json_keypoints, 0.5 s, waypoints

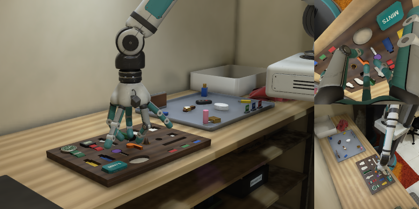R 475 350 849, 0 0 -100, 98 -19 0, 37, tips 0 -27 146, 113 -37 129, 16 22 146, -15 21 146, -112 -36 130. Base. Camera -108 1140 1179, 52 -82 -24, -85 -53 -1
{"arm": {"points": [474.4, 349.7, 969.0, 446.8, 355.2, 848.9, 502.4, 344.7, 849.0], "thumb": [0.0, -26.5, 146.0], "index": [112.5, -36.6, 129.5], "middle": [15.8, 21.8, 146.2], "ring": [-15.0, 20.7, 146.4], "little": [-111.5, -36.4, 130.0]}, "base": [0.0, 0.0, 0.000]}

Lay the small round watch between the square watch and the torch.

{"arm": {"points": [517.9, 148.2, 971.7, 488.7, 152.2, 851.7, 546.6, 144.7, 851.6], "thumb": [0.0, -27.7, 146.5], "index": [113.3, -37.1, 128.6], "middle": [15.9, 22.1, 146.6], "ring": [-15.7, 22.3, 146.4], "little": [-113.0, -36.7, 129.7]}}
